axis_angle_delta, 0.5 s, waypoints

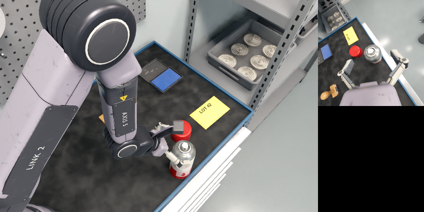R 389 -68 180, 66 -23 -72, -34 -94 0, 92. Camera 117 -251 810, 42 39 -82, 71 -71 2

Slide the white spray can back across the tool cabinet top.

position: 1.0 -0.3 -2.8
